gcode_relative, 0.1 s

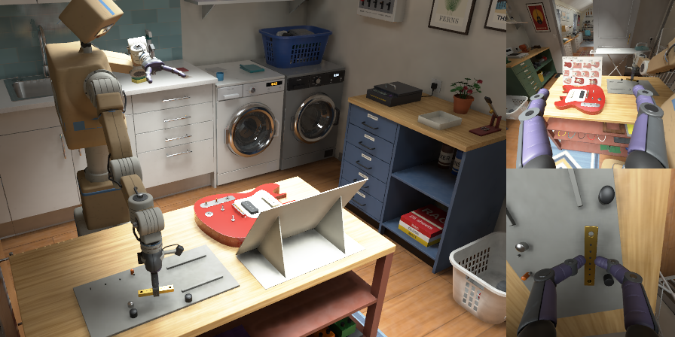R 24 -775 54, 0 0 -100, -19 -98 0, 12, tips 0 -15 144, 0 13 145. L 295 -60 464, 21 -95 -21, -98 -21 0, 126, tips 0 75 146, 0 -74 147. Base. Camera -193 -1805 979, 40 79 -46, 90 -44 3

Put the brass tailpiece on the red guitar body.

T1 G91 G1 X-0.2 Y0.1 Z3.9 A0.0 B0.0 C0.0 S0.0
T2 G91 G1 X0.0 Y0.0 Z3.8
